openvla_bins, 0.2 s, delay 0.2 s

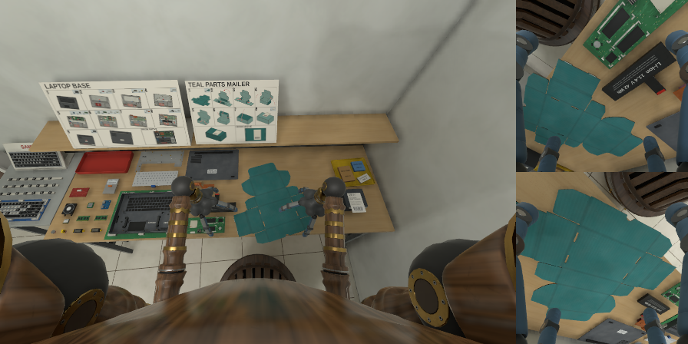R 220 194 959, -21 48 85, -98 -11 -18, 195, tips 0 -110 179, 110 0 179, 0 110 179, -110 0 179. L -218 192 960, 21 49 85, -98 10 18, 195, tips 0 110 179, 110 0 179, 0 -110 179, -110 0 179. Base. Head 0 60. Camera 1108, 0 -50 -87

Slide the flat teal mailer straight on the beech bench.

128 128 128 128 128 128 255 128 128 128 128 128 128 128 128 128 128 128 128 128 128 128 128 128 128 255 128 128 128 128 128 128 128 128 128 128 128 128 148 91 131 128 128
